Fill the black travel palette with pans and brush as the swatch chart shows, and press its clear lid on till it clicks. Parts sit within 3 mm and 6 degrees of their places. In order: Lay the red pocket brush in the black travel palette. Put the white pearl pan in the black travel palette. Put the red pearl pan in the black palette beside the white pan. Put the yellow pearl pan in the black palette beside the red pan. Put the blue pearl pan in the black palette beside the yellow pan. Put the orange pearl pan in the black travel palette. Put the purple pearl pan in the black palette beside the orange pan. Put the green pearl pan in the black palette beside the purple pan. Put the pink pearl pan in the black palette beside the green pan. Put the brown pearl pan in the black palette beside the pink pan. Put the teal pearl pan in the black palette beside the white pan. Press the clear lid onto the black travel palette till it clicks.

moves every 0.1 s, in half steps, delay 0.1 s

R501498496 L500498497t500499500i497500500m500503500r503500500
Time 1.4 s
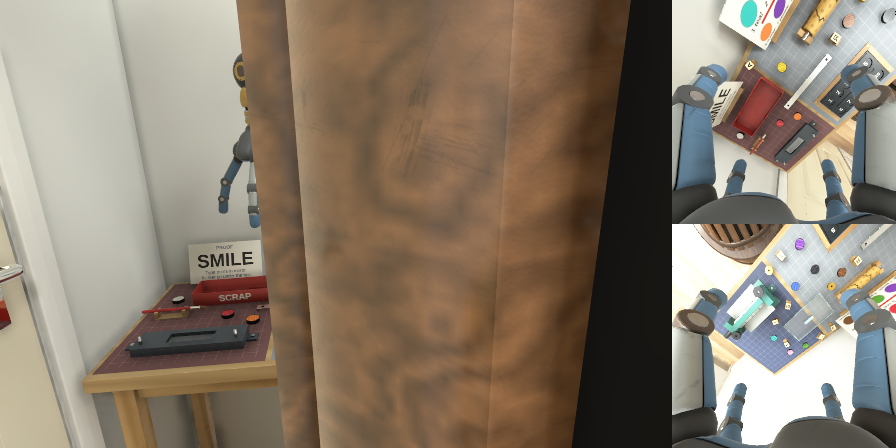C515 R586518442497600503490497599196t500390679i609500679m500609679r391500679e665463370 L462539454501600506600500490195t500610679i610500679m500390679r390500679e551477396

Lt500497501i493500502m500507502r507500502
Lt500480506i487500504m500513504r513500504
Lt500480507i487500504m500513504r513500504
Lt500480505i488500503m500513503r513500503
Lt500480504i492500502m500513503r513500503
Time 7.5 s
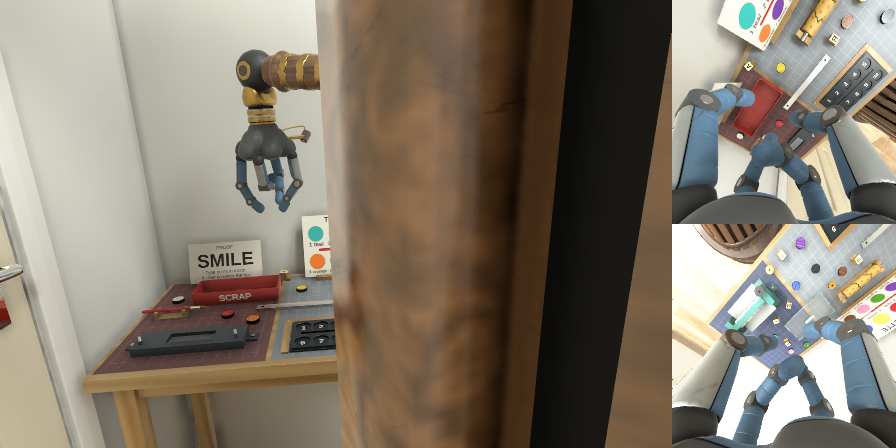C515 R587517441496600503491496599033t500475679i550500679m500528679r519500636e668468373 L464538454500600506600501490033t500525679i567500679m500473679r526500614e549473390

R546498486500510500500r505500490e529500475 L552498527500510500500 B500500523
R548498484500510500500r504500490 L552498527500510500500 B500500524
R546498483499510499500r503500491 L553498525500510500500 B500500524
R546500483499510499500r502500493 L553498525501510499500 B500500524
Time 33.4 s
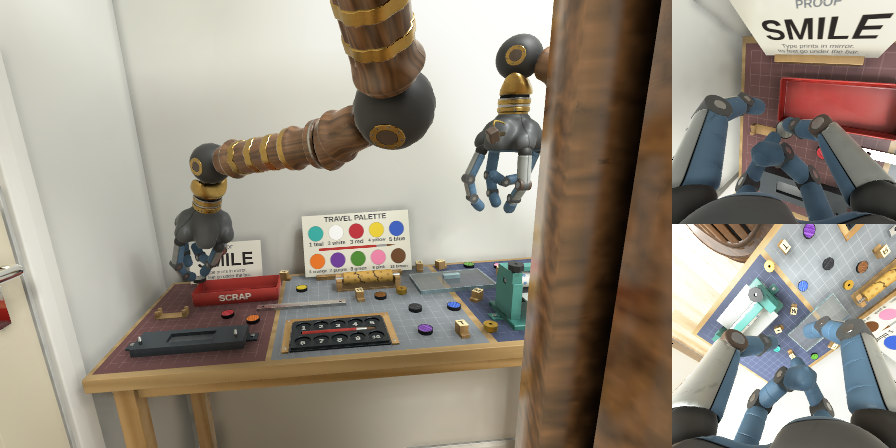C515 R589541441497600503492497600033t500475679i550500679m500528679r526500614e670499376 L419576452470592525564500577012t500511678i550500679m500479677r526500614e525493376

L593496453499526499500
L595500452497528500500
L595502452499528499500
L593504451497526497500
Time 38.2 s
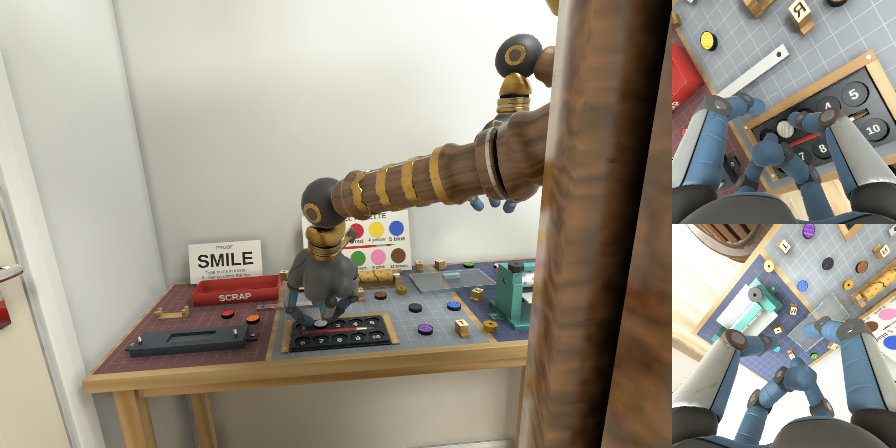C515 R589541441497600503492497600033t500475679i550500679m500528679r526500614e670499376 L490592421490592537596500527030t500522679i550500679m500473679r526500614e568494326

R448506497500502506500e507466548 L499480499
R429510496500504508500e500464558 L497472500
R412514497499506510500e482480554 L490456496
R401516497499508513500e456510535 L480440492
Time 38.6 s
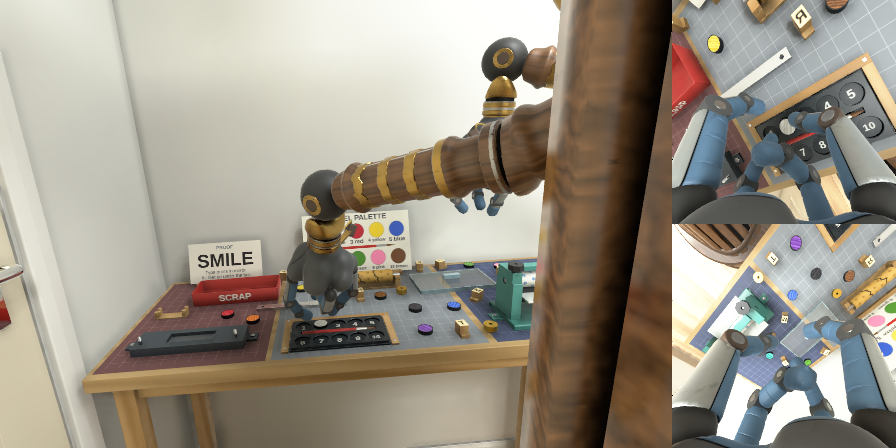C515 R579543440493600503494497600033t500475679i550500679m500528679r526500613e671492386 L490588421490592537596500527030t500522679i550500679m500473679r526500614e569493326

R394518496500508517500e444532516 L464422488
R395520495500508517500e441538505 L453414486
R395522495500510517500e438538502 L447412483
R395522495502510518500e441536499 L443414485
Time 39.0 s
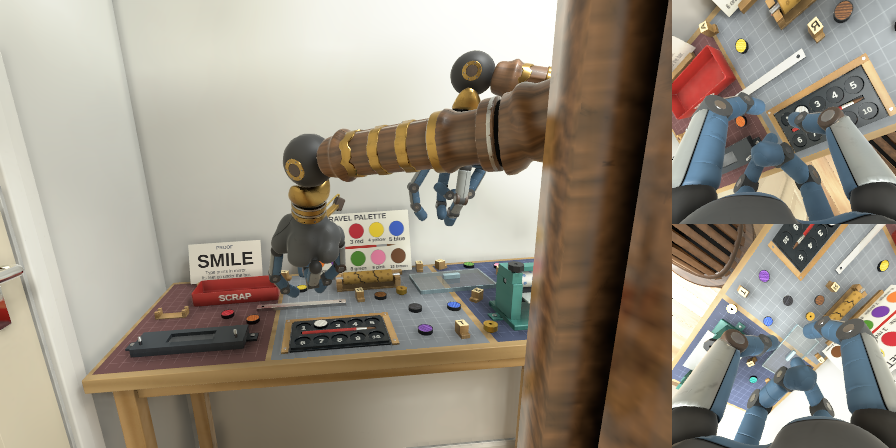C515 R556547440484599502501498600033t500475679i550500679m500528679r526500613e659497392 L483573419490592537596500527030t500522679i550500679m500473679r526500614e570491328

R397524496502510518500 L439418483
R397524496502510518500 L437418482
R395524497503508517500 L434418482e466514545
R395526497503508517500 L433420481e458518548
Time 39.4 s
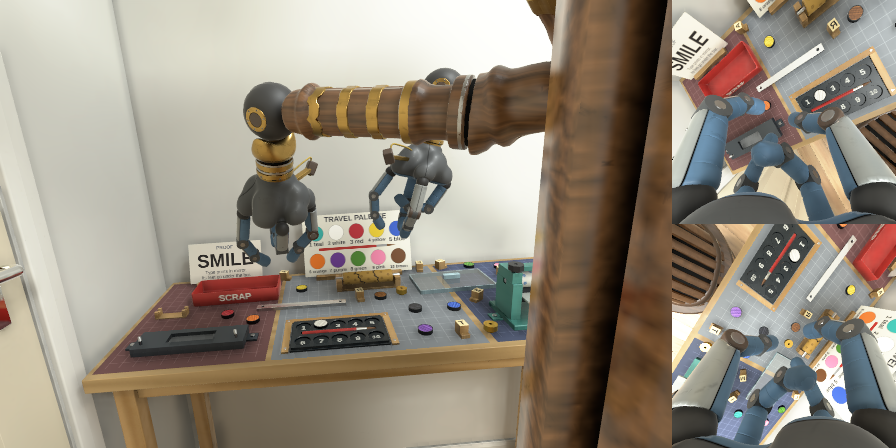C515 R534552439472596503508499600033t500475679i550500679m500528679r526500613e645504392 L471554416490592537596500527030t500522679i550500679m500473679r526500614e567492335

R395526495505510518500 L433422481
R398526494505510518500e443526487 L431422479
R397526496505510518500e436528481 L431422479
R398528497505510518500e433528475 L430422481
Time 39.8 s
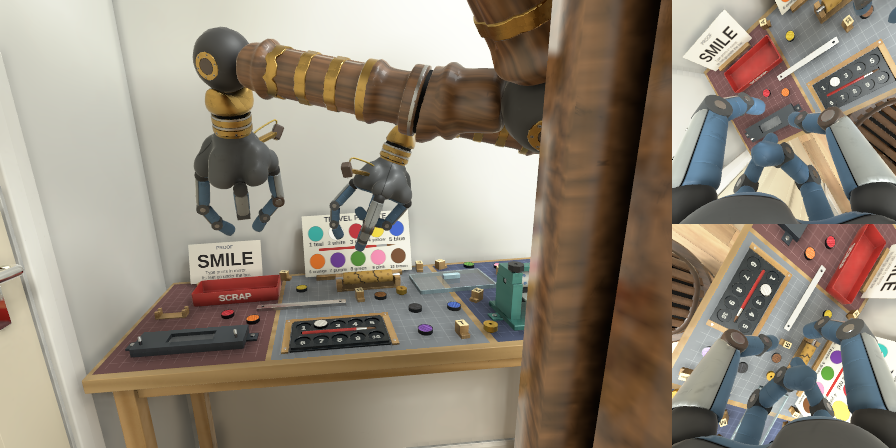C515 R511558439461592507515499599033t500475679i550500679m500528679r526500613e631510391 L457537412490592537596500527030t500522679i550500679m500473679r526500614e557495346

R398530494505510518500e436522481 L430422481
R398530494505510518500e440514490 L430424481
R399530496506510517500e440510496 L430424481e428478591
R399532496506510517500e441506499 L430424481e444436618
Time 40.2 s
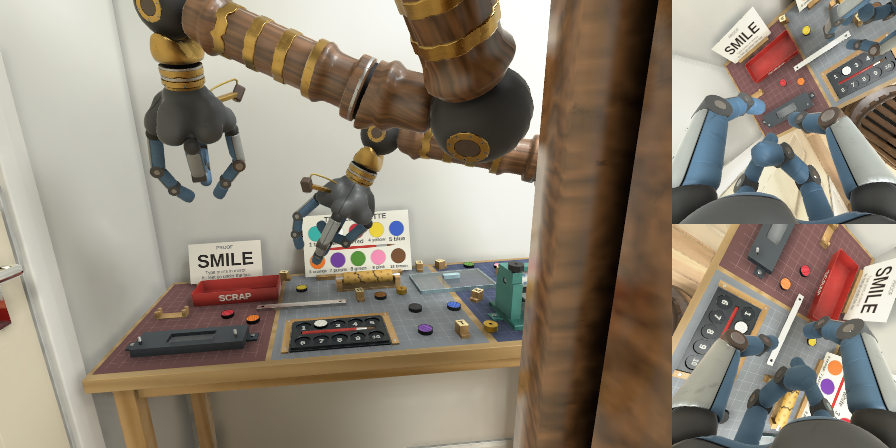C515 R488565438451587511522500598033t500475679i550500679m500528679r526500613e617514388 L442520408490592537596500527030t500522679i550500679m500473679r526500614e542497360

R399532496506510517500e441502502 L430424481e449404630
R401534497506508517500e438498505 L433424481e444388626
R402536496506508517500e434494506 L433424481e440378616
R404538494508508515500e431492506 L433426481e439370602
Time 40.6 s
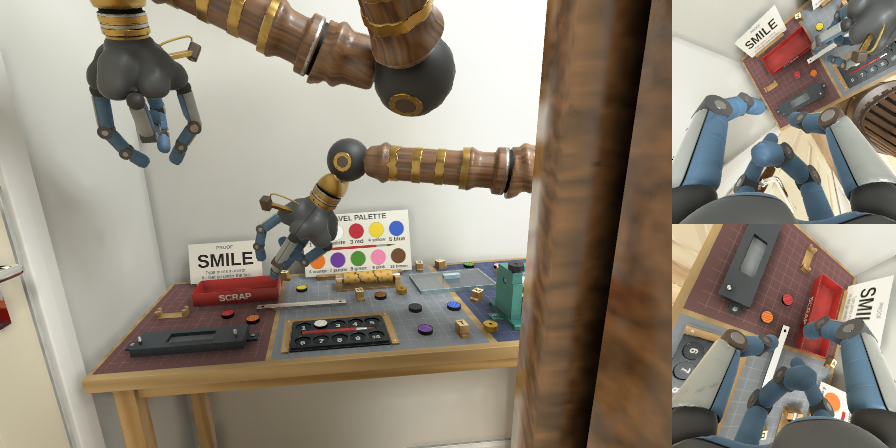C515 R466572438443581517528500596033t500475679i550500679m500528679r526500613e603514390 L427503404490592538596499526030t500522679i550500679m500473679r526500614e529479386

R405540496506508514500e425486509 L444438483e447378579
R409542497505508513500e421482508 L459452486e461394556
R426540496505504510500e427482508 L473466491e478424535
R446538496504502507500e438482505 L486478495e488454519
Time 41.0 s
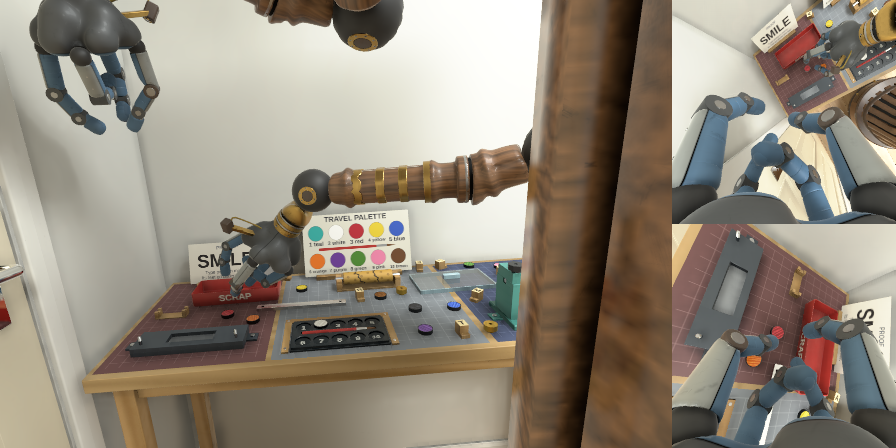C515 R444581437438575522534500594033t500475679i550500679m500528679r526500613e587510392 L415490400490592538596499526030t500522679i550500679m500473679r526500614e517453404

R467528500 L497490497e499480507
R487520499 L501496499
R499514501
R501508501
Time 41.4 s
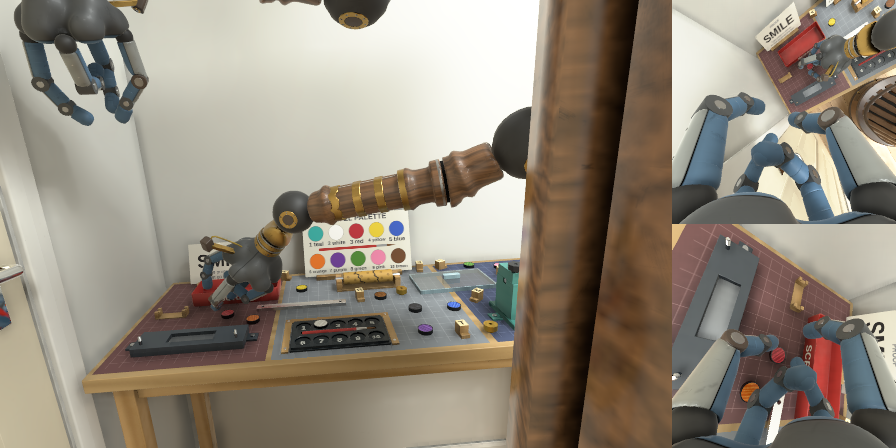C515 R435588437436573524535500594033t500475679i550500679m500528679r526500613e577508392 L412488400490592538596500527030t500522679i550500679m500473679r526500614e515447407

R501504499
hold
hold
hold
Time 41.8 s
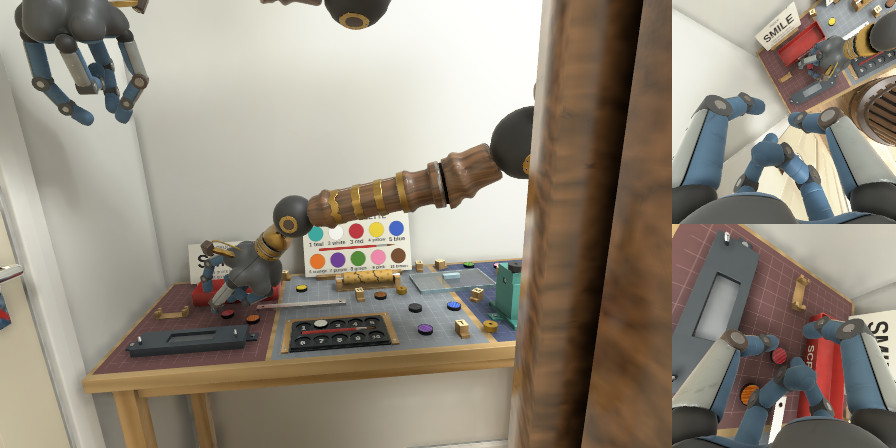C515 R435589437436573524535500594033t500475679i550500679m500528679r526500613e577508392 L412488400490592537596500527030t500522679i550500679m500473679r526500614e515447407

hold
L504498498
L507496498
L507496498
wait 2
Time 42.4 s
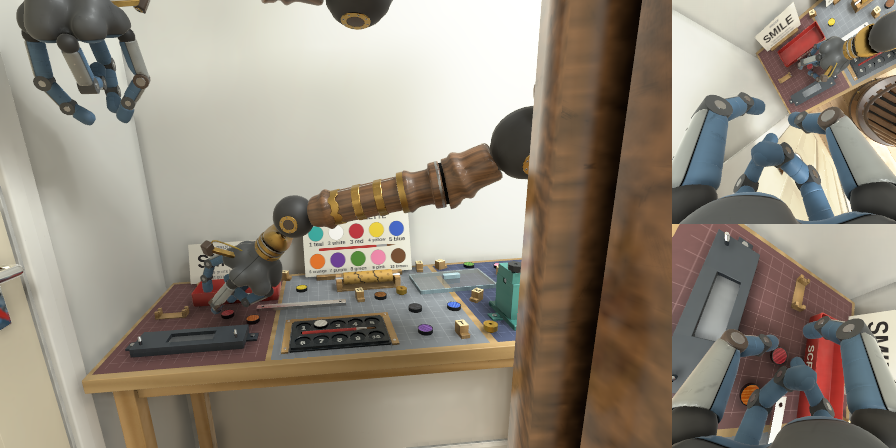C515 R435589437436573524535500594033t500475679i550500679m500528679r526500613e577508392 L413487400490592537596500527030t500522679i550500679m500473679r526500614e515447407

R507508501
R509516503
R509518503
R507516501
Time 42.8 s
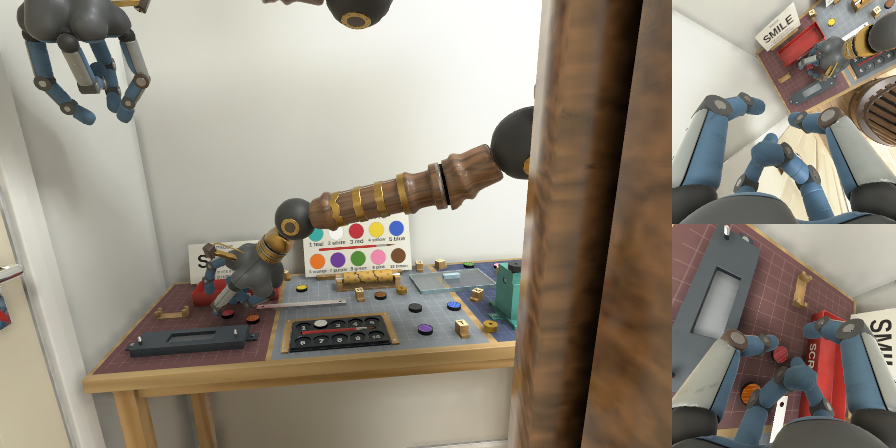C515 R436591437436573524535500594033t500475679i550500679m500528679r526500613e577508391 L413487400490592537596500527030t500522679i550500679m500473679r526500614e515447407

R504510498
R503504497
hold
hold
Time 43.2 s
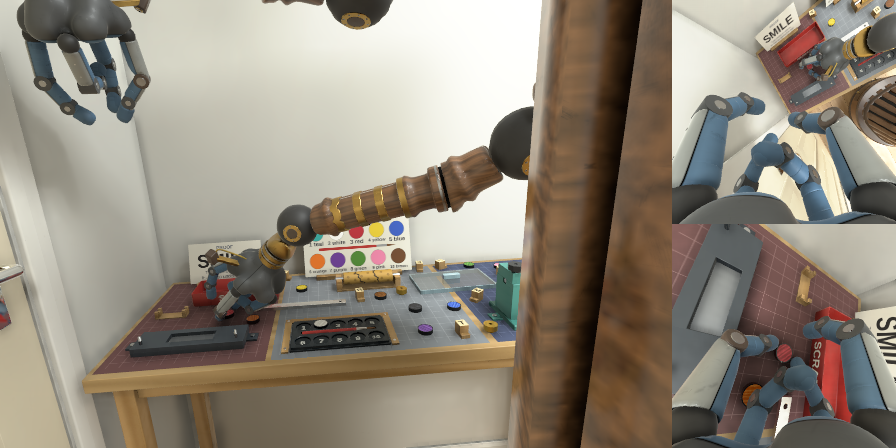C515 R436594438436573524535500594033t500475679i550500679m500528679r526500613e576508391 L413487400490592537596500527030t500522679i550500679m500473679r526500614e515447407

R503498500
hold
Rt500503501m500497500
Rt500505500m500494498
hold
Rt500505499m500494497
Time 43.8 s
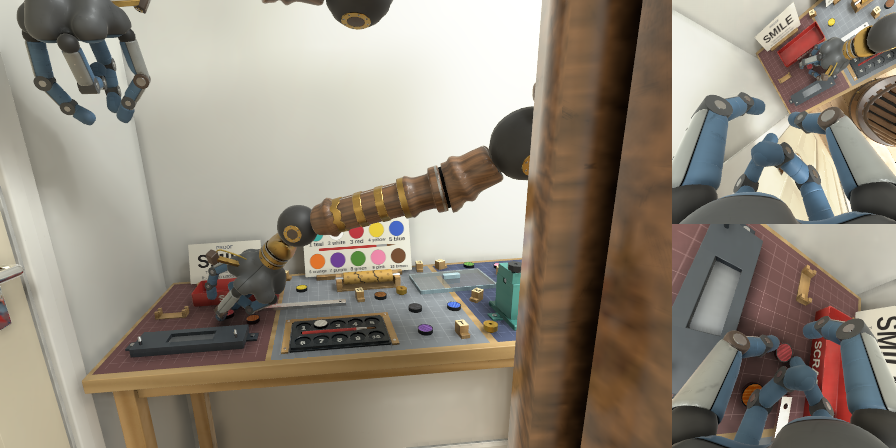C515 R436594438436573524535500594028t500478679i550500679m500525679r526500613e576508391 L413487400490592537596500527030t500522679i550500679m500473679r526500614e515447407

Rt500505499m500494497
Rt500505499m500494497
Rt500505499m500494497
Rt500505499
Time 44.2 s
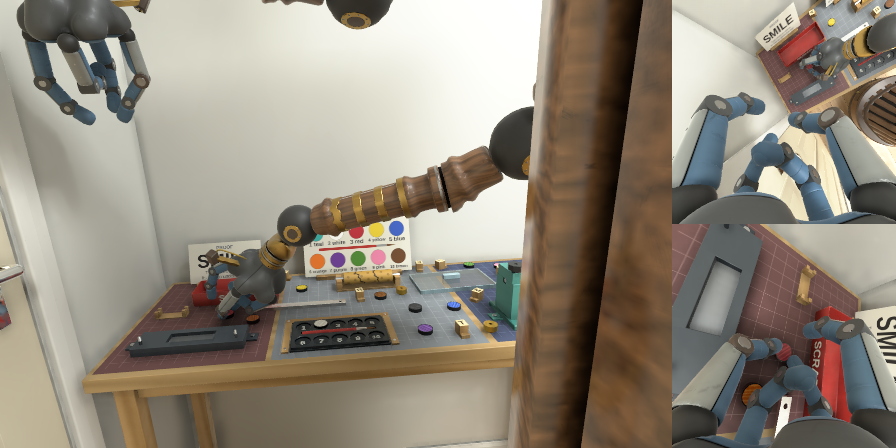C515 R436594438436573524535500594017t500483678i550500679m500520676r526500613e576508391 L413487400490592537596500527030t500522679i550500679m500473679r526500614e515447407

Rt500505499
Rt500505499
Rt500506498
hold
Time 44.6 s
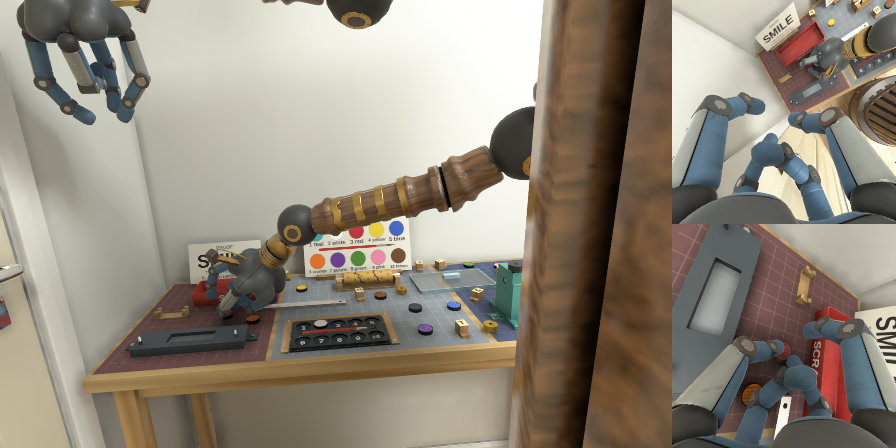C515 R436594438435572524535500594012t500487678i550500679m500518676r526500613e576508391 L413487400490592537596500527030t500522679i550500679m500473679r526500614e515447407

hold
R501500499
Re493502490
Re491508480
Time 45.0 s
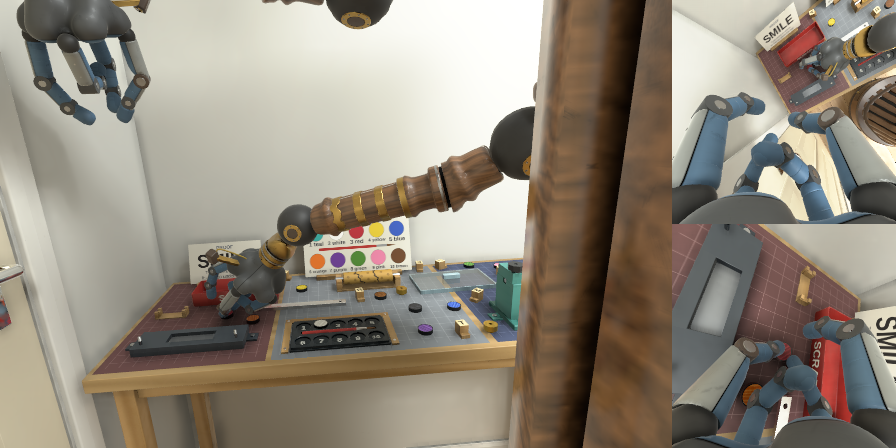C515 R436594438435572524535500594012t500488678i550500679m500520676r526500613e576508391 L413487400490592537596500527030t500522679i550500679m500473679r526500614e515447407

Re491510478
Re489510479
Re489508479
Re491506480
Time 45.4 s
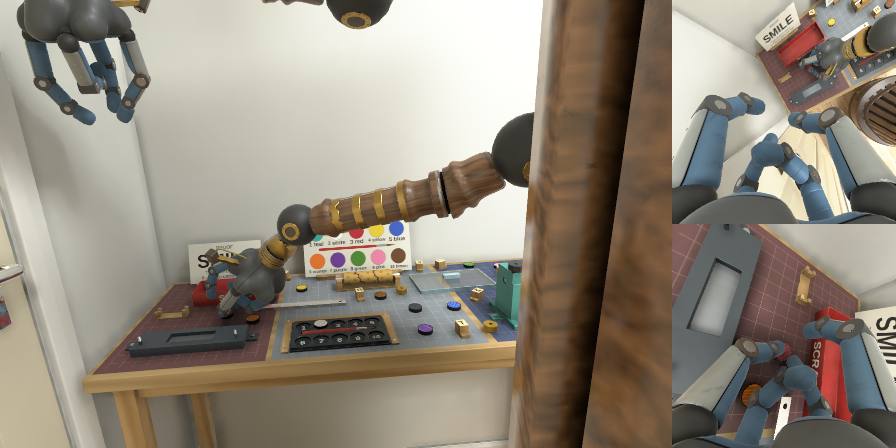C515 R436594438435573524535500594012t500488678i550500679m500520676r526500613e575511386 L413487400490592537596500527030t500522679i550500679m500473679r526500614e515447407

hold
R503496497
R503492497
R503488500
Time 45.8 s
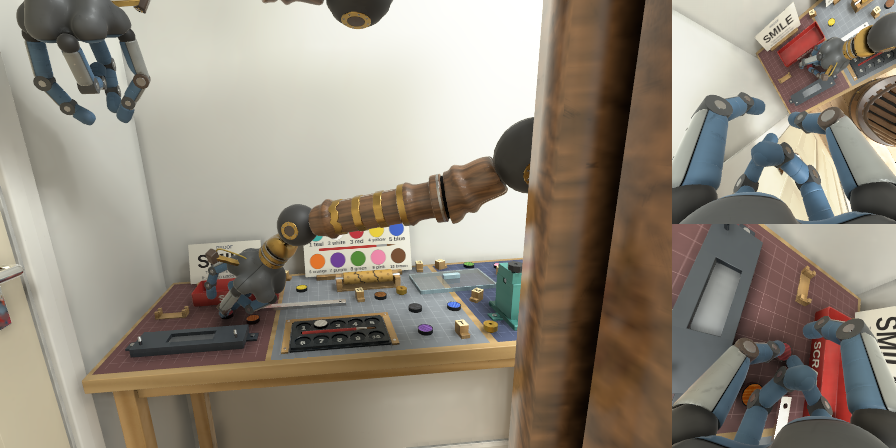C515 R436594438436573524535500594012t500488678i550500679m500520676r526500613e575512383 L413487400490592537596500527030t500522679i550500679m500473679r526500614e515447407

R507482498500502500500
R515478492500504500500
R536476485500508500500
R560476480500512500500
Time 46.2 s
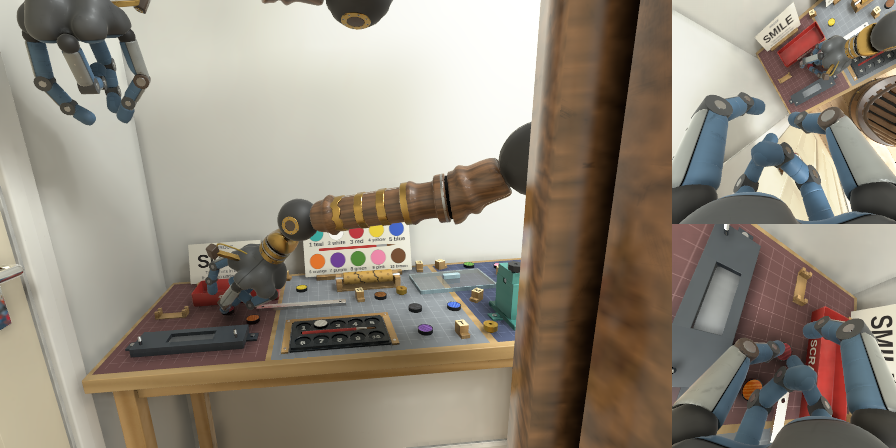C515 R438591437436573525536500593012t500488678i550500679m500520676r526500613e577513382 L413487400490592537596500527030t500522679i550500679m500473679r526500614e515447407

R581478475500516500500
R597480470501520501500
R602484467501524501500
R604488466500524500500
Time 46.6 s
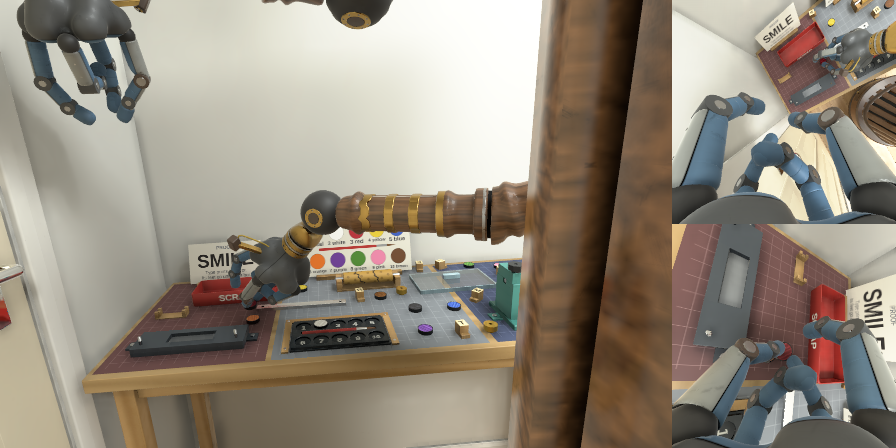C515 R454586433439573532546500589012t500488678i550500679m500520676r526500613e591523364 L413487400490592537596500527030t500522679i550500679m500473679r526500614e515447407

R604494466501522499500
R605498467501522499500
R602502467501522499500
R601506469501520499500
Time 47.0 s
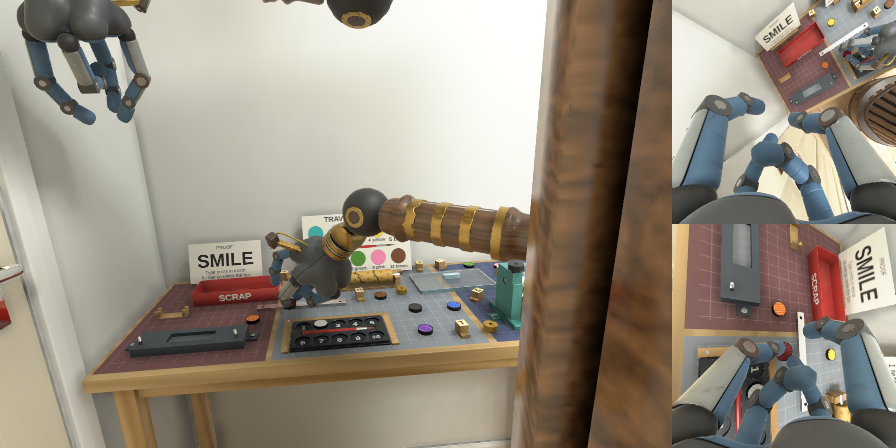C515 R477584426445572541560500580012t500488678i550500679m500520676r526500613e599528334 L413487400490592537596500527030t500522679i550500679m500473679r526500614e515447407

R588510471501516499500
R571514477500512500500
R548516484500508500500
R527514492
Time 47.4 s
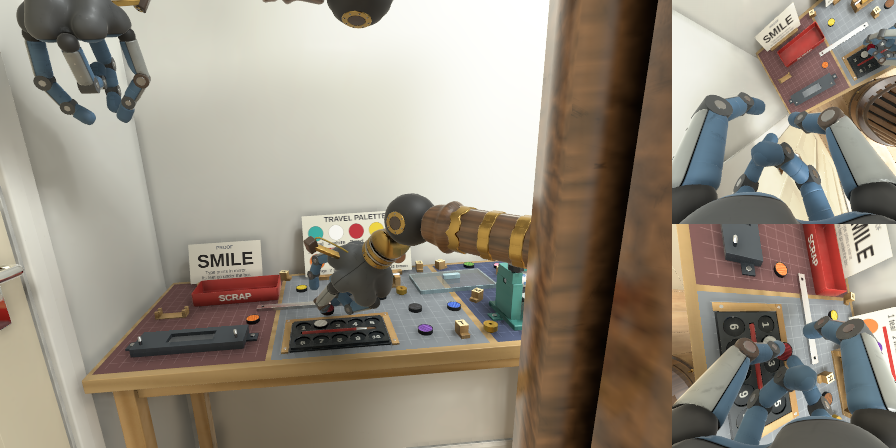C515 R497587420450572547569501572012t500488678i550500679m500520676r526500613e603525309 L413487400490592537596500527030t500522679i550500679m500473679r526500614e515447407

R511512497
R504508498
R501504499
R501502499
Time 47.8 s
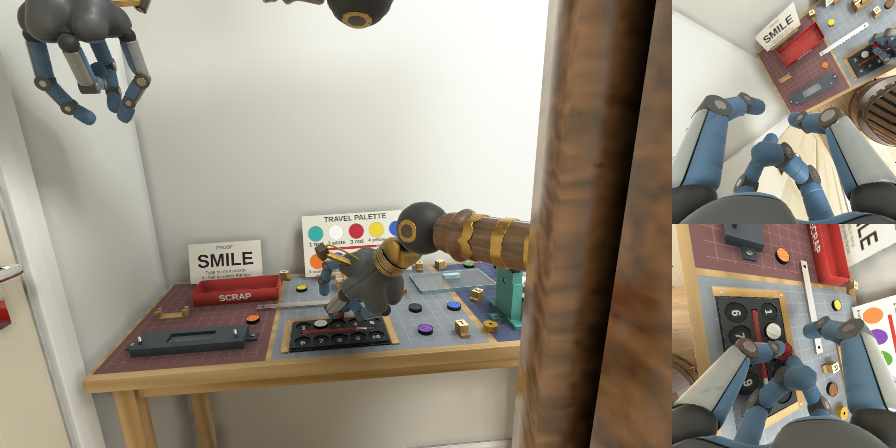C515 R500589420451572548570500572012t500488678i550500679m500520676r526500613e603525308 L413487400490592537596500527030t500522679i550500679m500473679r526500614e515447407

hold
hold
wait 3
R499498499
hold
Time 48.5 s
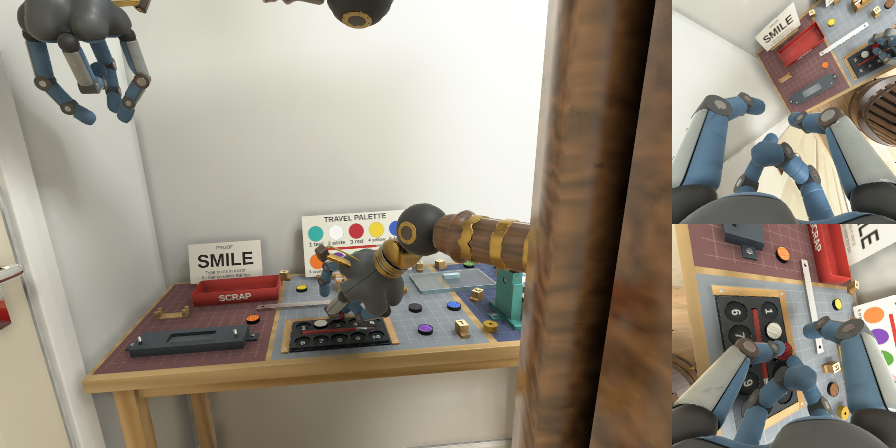C515 R500589420451572548570500571012t500488678i550500679m500520676r526500613e603525308 L413487400490592537596500527030t500522679i550500679m500473679r526500614e515447407

hold
hold
R503504497
R503508494
R503508494
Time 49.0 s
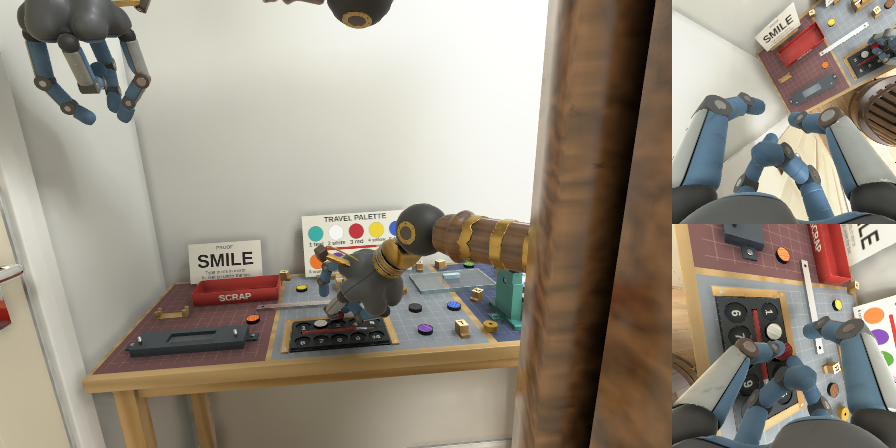C515 R499590420451572548570500571012t500488678i550500679m500520676r526500613e603525308 L413487400490592537596500527030t500522679i550500679m500473679r526500614e515447407

R501510496
R501510499
R501506499
R501502499
